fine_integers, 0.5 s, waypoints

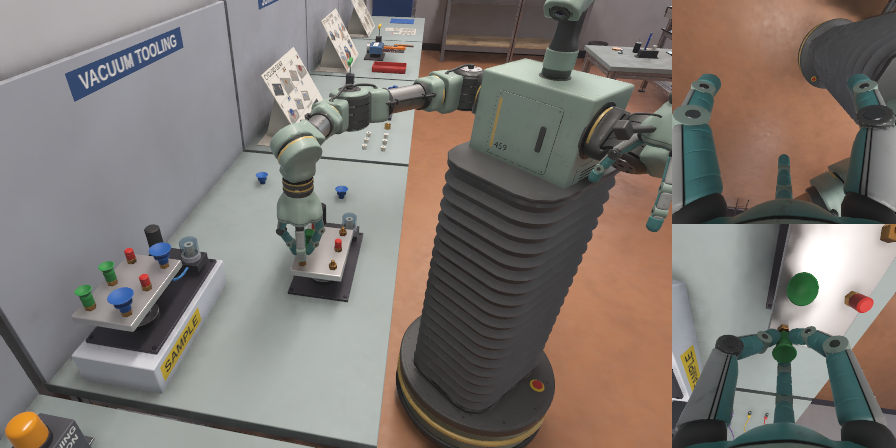R 646 -115 125, 0 1 -100, -46 89 0, 12, tips 0 -13 145, 12 7 145, -12 8 145. L 268 326 345, 0 0 -100, 0 -100 0, 142, tips 0 82 147, 71 -41 147, -71 -41 147. Base. Camera 1018 503 700, -49 -66 -57, -80 60 1
64617,-11537,12481,-7397,30521,85,1205,0,-1345,14545,1203,716,14546,-1247,765,14536,26778,32647,34544,31394,9,-46,14210,0,8201,14657,7108,-4105,14653,-7109,-4103,14653,0,0,0

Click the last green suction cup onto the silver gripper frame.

64608,-11549,11901,-5052,31016,38,0,0,-265,13977,-276,-13,13656,196,-23,13735,26791,32674,34533,31395,9,-50,14210,0,8202,14656,7110,-4106,14652,-7110,-4104,14653,-23,-3,0
